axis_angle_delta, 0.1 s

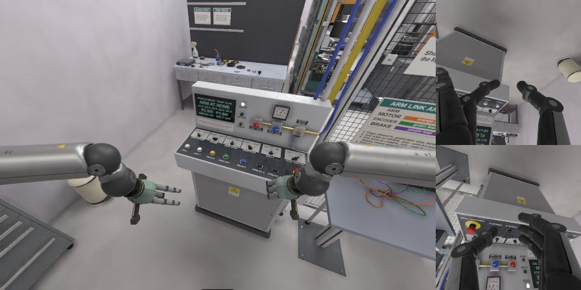R 471 -239 1091, 42 0 -91, 0 100 0, 36, tips 0 -28 145, 23 26 146, 0 26 146, -23 26 147. L 451 252 1080, 34 0 -94, 0 100 0, 30, tips 0 25 145, 23 -101 131, 0 -23 147, -23 -99 132. Base. Head 0 42. Camera 138 1 1638, 74 0 -67, 0 -100 0

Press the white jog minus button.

right position: 0.0 0.0 0.0; gripper: 3.6; thumb: 0.0 0.0 0.0; index: 0.0 0.0 0.0; middle: 0.0 0.0 0.0; ring: 0.0 0.0 0.0
left position: 0.0 0.0 0.0; thumb: 0.0 0.0 0.0; index: 0.0 -0.2 -0.2; middle: 0.0 0.0 -0.1; ring: 0.0 -0.4 -0.4
base: 5.0 3.9 -2.2
head: 0.0 -0.1
